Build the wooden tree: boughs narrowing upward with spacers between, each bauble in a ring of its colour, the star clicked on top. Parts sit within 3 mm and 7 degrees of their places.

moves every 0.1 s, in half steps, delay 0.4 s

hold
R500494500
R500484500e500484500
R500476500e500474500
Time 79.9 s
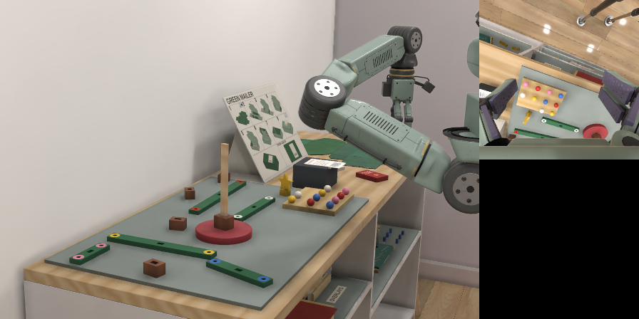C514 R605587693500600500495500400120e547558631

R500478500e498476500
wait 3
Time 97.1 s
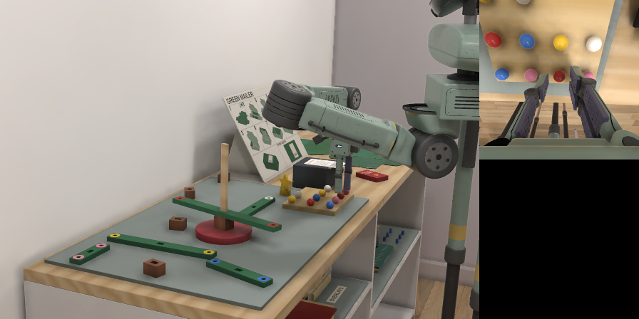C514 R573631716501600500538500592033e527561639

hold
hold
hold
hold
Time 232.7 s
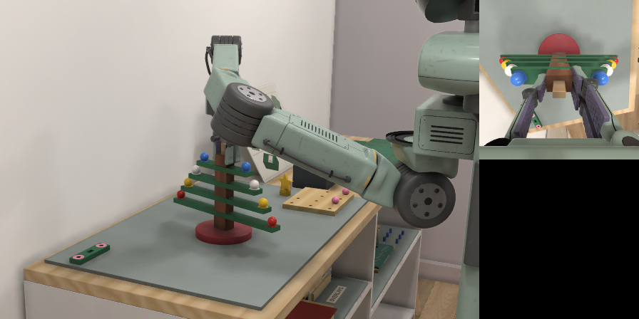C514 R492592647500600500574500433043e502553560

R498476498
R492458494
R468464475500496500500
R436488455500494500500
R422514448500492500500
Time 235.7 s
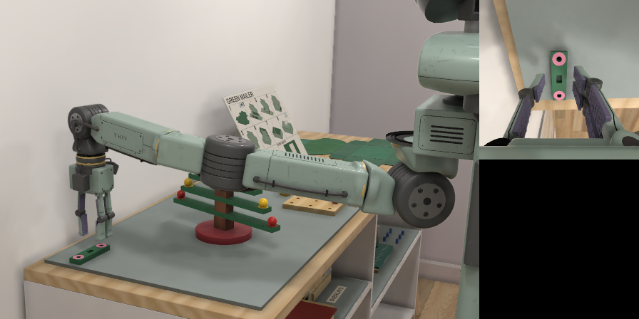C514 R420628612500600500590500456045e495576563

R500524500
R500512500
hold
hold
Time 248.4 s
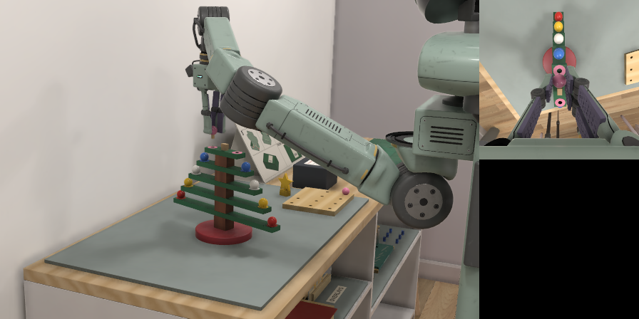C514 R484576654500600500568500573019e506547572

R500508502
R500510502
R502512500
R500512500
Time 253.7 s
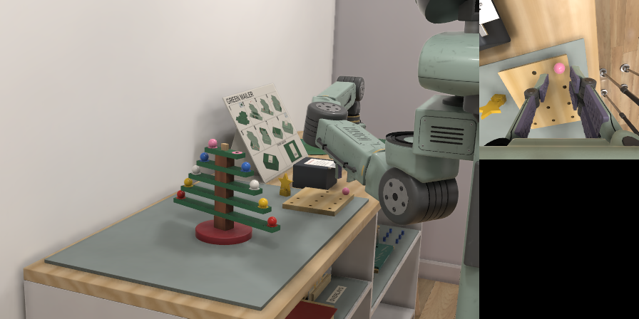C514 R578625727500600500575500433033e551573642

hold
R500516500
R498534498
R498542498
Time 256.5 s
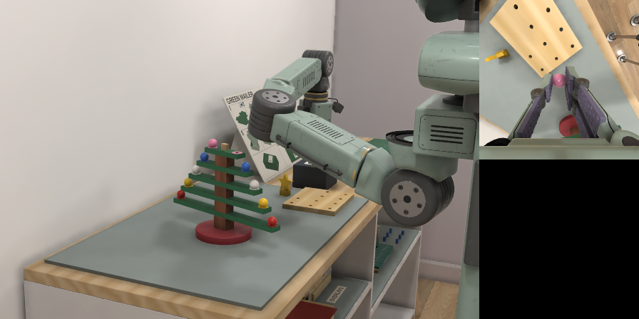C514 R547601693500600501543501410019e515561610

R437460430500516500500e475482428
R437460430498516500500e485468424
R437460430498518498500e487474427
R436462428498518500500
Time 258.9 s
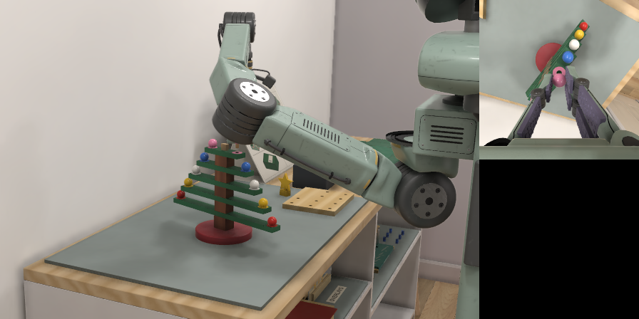C514 R500579641500600500495500400019e503551557

R500512500
R500512500
R500512500
hold
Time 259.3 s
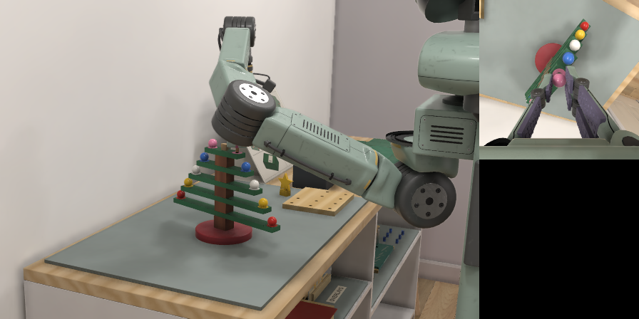C514 R500582641500600500495500400019e502552556

hold
R500500500
hold
R500500500500500500510
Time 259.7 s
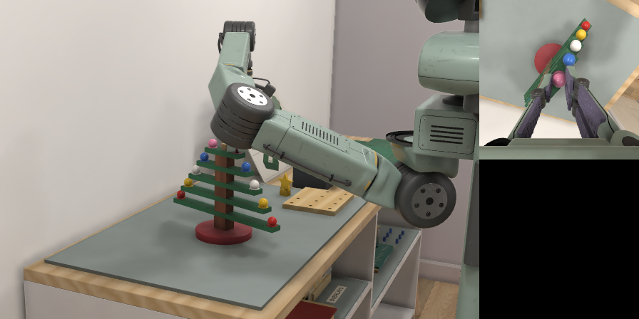C514 R500584641500600500495500400019e502553556

hold
hold
hold
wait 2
R500476502500504502500
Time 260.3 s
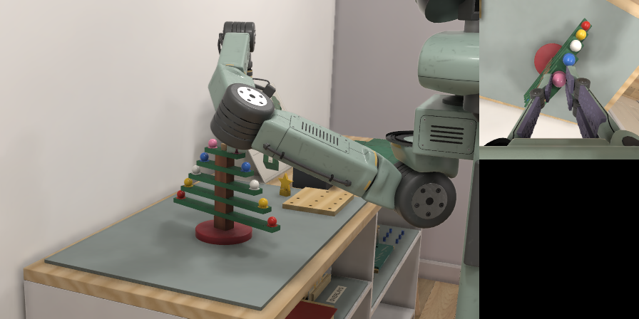C514 R500584641500600500495500400027e502553556

R502456510501508504500
R515466540500516508500
R525490574500522510500
R531514591502520510500
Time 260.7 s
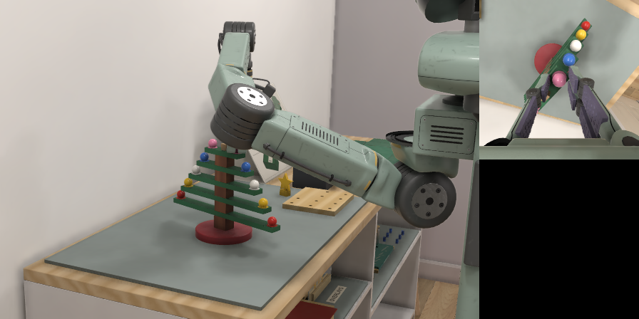C514 R499582641499600500494500400029e502552556

R533528591502518510497
R536534592502516510500
R536536594504516509500
R536538592504516509500
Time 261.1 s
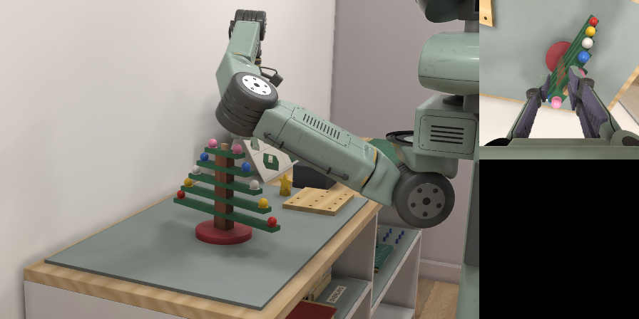C514 R504579654493600501480500402029e504549569

R535538590504516507500
R535538590506516507500
R537540592506516507500
R537538590504516507500
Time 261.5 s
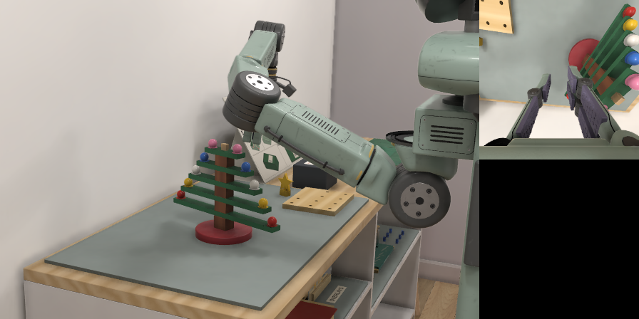C514 R512586675487599504468499405026e507551587

R537538592506516507500
R535540590506516507500
R535540588506516509500
R537540590506516509500
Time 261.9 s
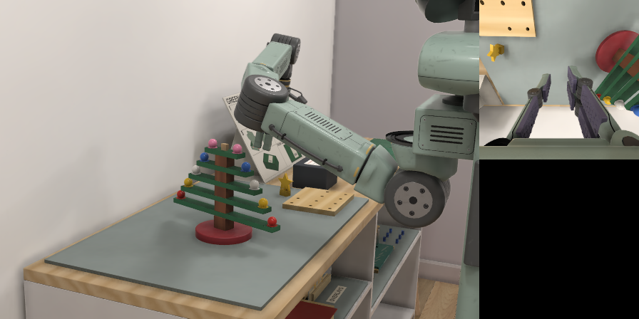C514 R520595695482598508457499410026e514554604

R537540590506518507500
R534542587508518506500
R531546581508518508500
R524542560508518508500
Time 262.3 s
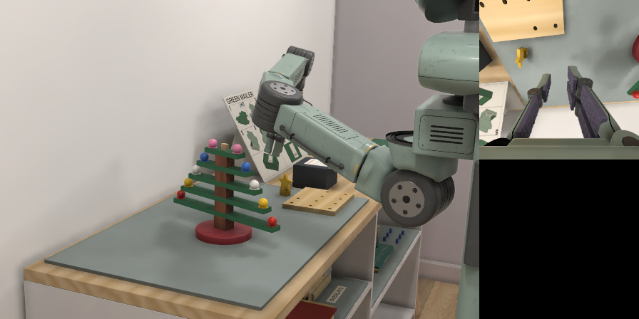C514 R528603715478597513446499416026e524559619

R514536536508516506500
R504522516505510503500
hold
hold
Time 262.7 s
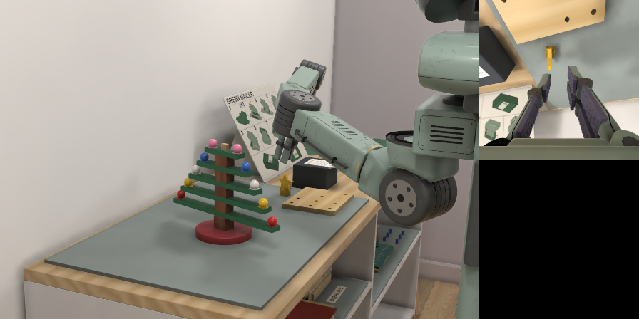C514 R535612731475595520435499424026e534566631

hold
R500522500
R502546502
R500560502
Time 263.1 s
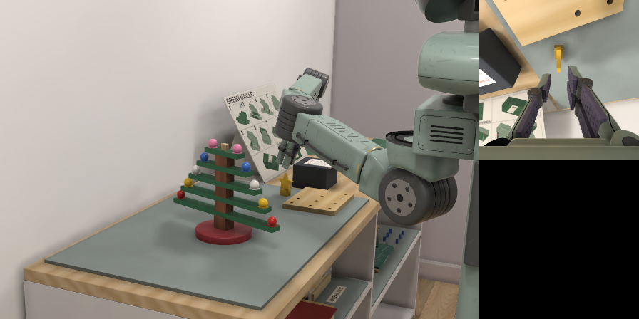C514 R536615733475594523432500427026e534567631

R498558500
R500550498
R500540500500500500474
R500524500
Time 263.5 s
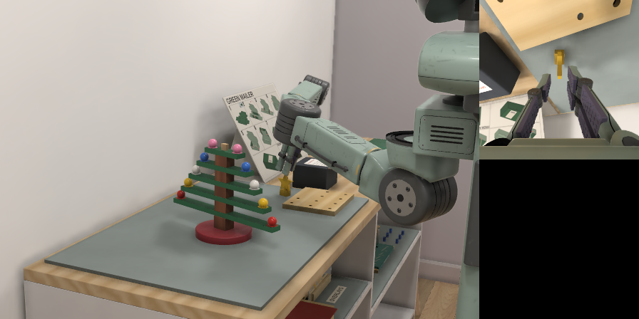C514 R536623734475594523432500427026e533571631

R500512500
hold
hold
hold
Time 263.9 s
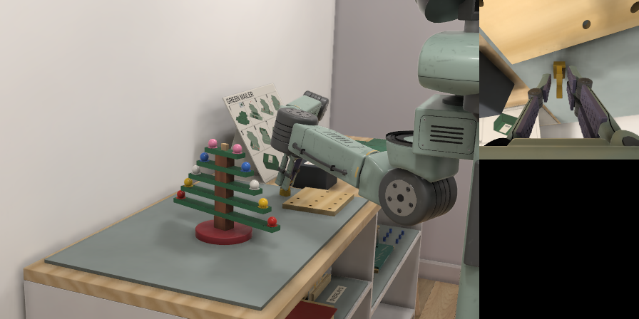C514 R536632734475594523432500427020e532575631

hold
hold
R497476495
R492450483
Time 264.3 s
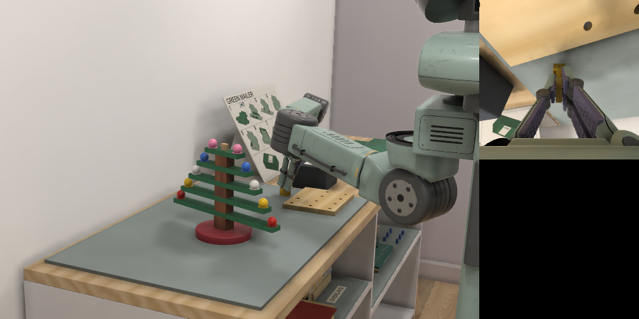C514 R536633734475594523432500427008e532575631

R481434461
R472432439
R465434426
R461436419
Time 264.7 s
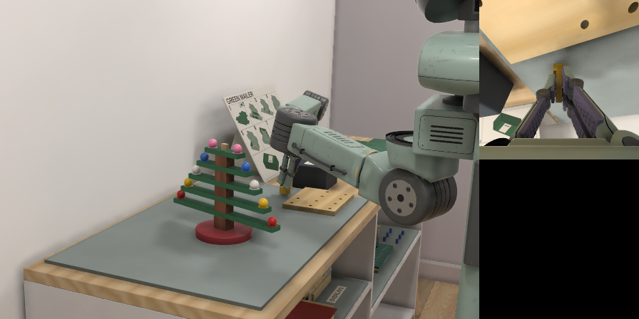C514 R535627732475594524432500427007e530572629

R458440417
R458442417
R460444417
R460444417500498500500
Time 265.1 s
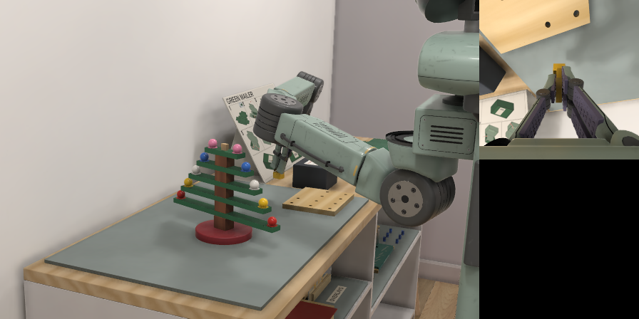C514 R528613717475594524432500427007e519563615

R460442415e468482423
R460444417e468506431
R458444417e472506431
R456444416e479494427
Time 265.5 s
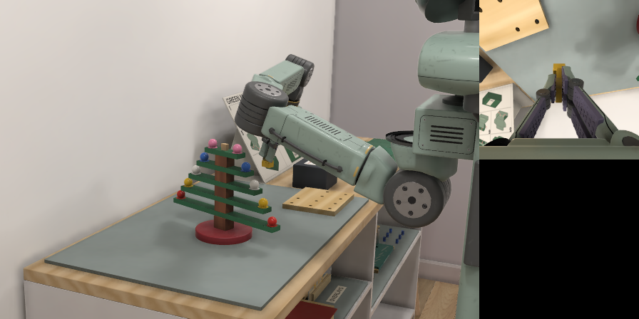C514 R519600699475594525432501427007e510555598

R458446415
R458446413
R458448415498498498500
R458448415
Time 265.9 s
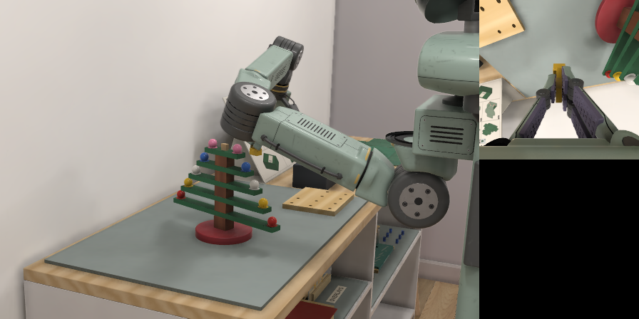C514 R510588681474594525432501427007e504555581

R458450415
R458456417
R464474432
R475492452e506496455
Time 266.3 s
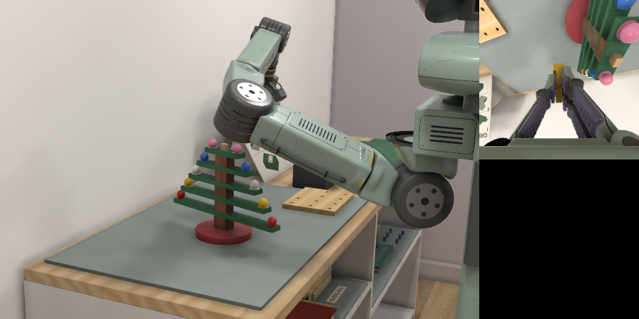C514 R501576662475594524433501426007e502552564

R486500476e506492474
hold
hold
hold
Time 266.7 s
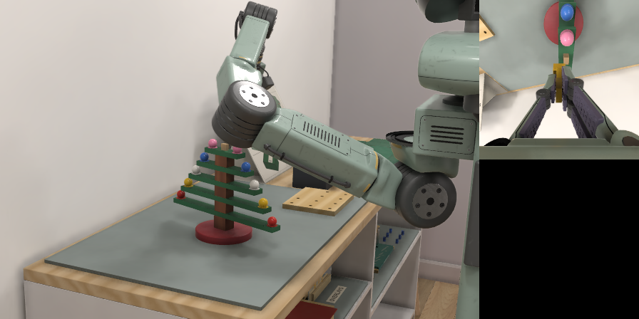C514 R494570647475594524433501426007e503551551

R500502500
R500504500
R500508500
R500510500
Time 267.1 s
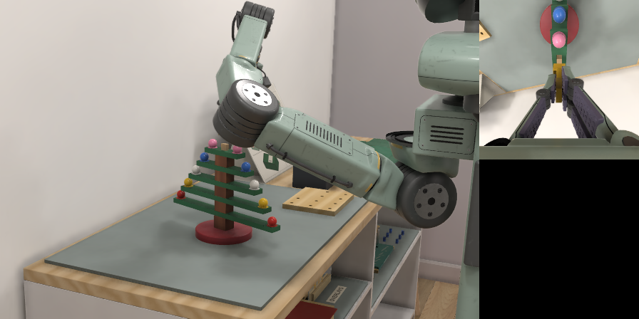C514 R493570646475594523433500426007e503550550

R500512500
R500510500
R500510500
R500510500
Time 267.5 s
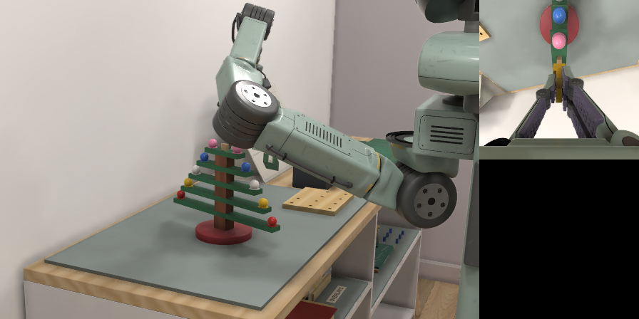C514 R493572646475594523433500426007e503551550

R500510500
R500510500
R500510500
R500510500
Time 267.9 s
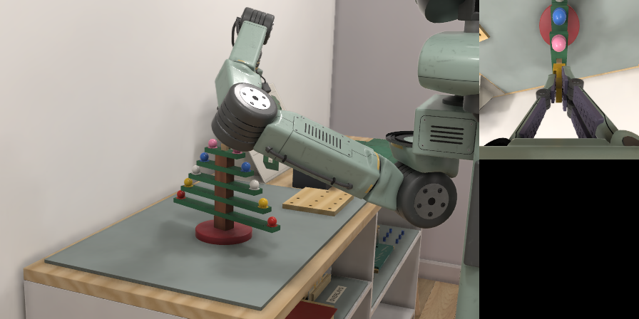C514 R493574646475594523433500426007e503552549

R500510500
hold
hold
hold
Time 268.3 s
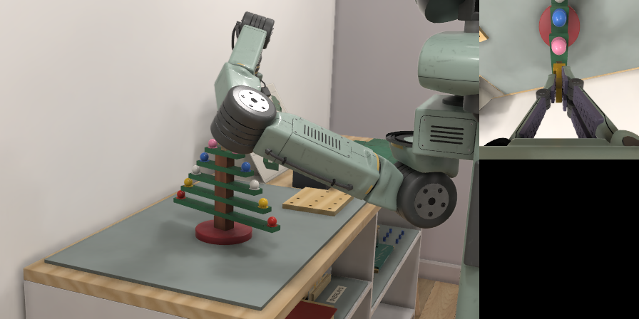C514 R493577646475594523433500426007e502553549

R500504500
R500510500
R500512500
R500512500
R500514500
